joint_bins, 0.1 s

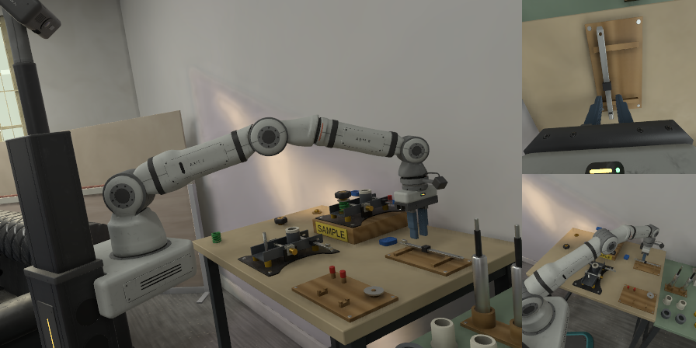R joints 54 71 38 0 71 -119, 506 -605 62, 0 0 -100, -91 41 0, 24. Torso joints 544. Base. Camera -552 -961 417, 77 63 -13, 61 -78 -14

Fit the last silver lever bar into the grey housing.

128 127 130 128 127 127 56 128 128 128 128
